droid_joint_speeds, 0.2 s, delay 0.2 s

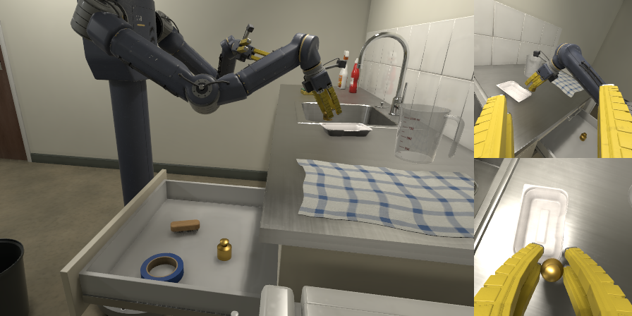R joints 57 10 -29 71 64 -106 -136, 829 -131 372, 48 17 -86, 28 -96 -4, 28. L joints 35 38 -34 137 50 -55 -116, 553 70 554, 68 -73 -7, -65 -65 40, 110. Camera 699 -1206 586, -17 92 -35, 98 19 2

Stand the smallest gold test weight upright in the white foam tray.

[0.29, -0.28, -0.16, -0.99, -0.30, 0.75, -0.38, 1.00, 0.00, 0.00, 0.00, 0.00, 0.00, 0.00, 0.00, 0.00]
